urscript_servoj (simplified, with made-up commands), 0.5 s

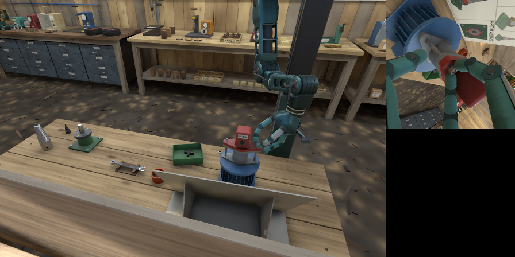R joints -118 17 91 -4 -108 86, -13 404 205, 60 36 -72, 61 37 70, 35, tips 0 -46 153, 14 8 154, -13 8 153. Torso joints 833. Base. Camera 3 1066 692, 29 -78 -56, -94 -34 -1
servoj([-2.0656, 0.3013, 1.5826, -0.0761, -1.8797, 1.4997])
rq_move(194)
set_thumb([0.000, -0.046, 0.153])
set_index([0.014, 0.008, 0.154])
set_middle([-0.013, 0.008, 0.153])
set_torso([0.833])
set_base([0.000, 0.000, 0.0000])

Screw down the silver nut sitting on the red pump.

servoj([-2.0034, 0.5700, 1.1394, -0.0541, -1.7485, 2.2118])
rq_move(222)
set_thumb([0.000, -0.047, 0.153])
set_index([0.008, 0.004, 0.151])
set_middle([-0.006, 0.003, 0.150])
set_base([0.000, 0.000, -0.0005])
